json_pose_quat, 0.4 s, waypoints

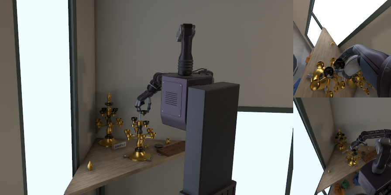R 416 -108 287, 0 -2 -100, 41 91 -1, 30, tips 13 17 104, 20 60 105, 5 60 105, -9 36 47, -18 35 43. Base. Camera -804 1033 704, 71 -68 -20, -69 -73 2
{"arm": {"position": [0.416, -0.108, 0.287], "rotation": [0.002, 0.207, 0.978, -0.008], "gripper": 0.030, "thumb": [0.013, 0.017, 0.104], "index": [0.020, 0.060, 0.105], "middle": [0.005, 0.060, 0.105], "ring": [-0.009, 0.036, 0.047], "little": [-0.018, 0.035, 0.043]}, "base": [0.000, 0.000, 0.000]}

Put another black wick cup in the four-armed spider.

{"arm": {"position": [0.460, -0.072, 0.247], "rotation": [0.000, 0.259, 0.966, -0.003], "gripper": 0.015, "thumb": [0.015, 0.035, 0.100], "index": [0.019, 0.050, 0.104], "middle": [0.005, 0.051, 0.102], "ring": [-0.009, 0.036, 0.046]}}
